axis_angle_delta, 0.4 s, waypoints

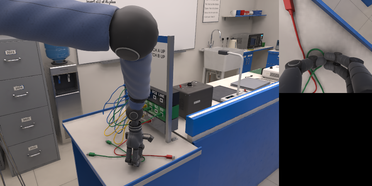R 649 -367 810, 0 -1 -100, -86 -52 0, 0, tips 0 -9 159, 15 5 160, -15 5 160. Base. Camera 182 -1051 1464, 55 76 -34, 80 -59 -2

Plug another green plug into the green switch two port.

position: 0.3 0.3 0.0; thumb: 0.0 1.2 -0.8; index: 0.0 -1.0 -0.6; middle: 0.0 -1.0 -0.6
base: 0.0 0.0 0.0
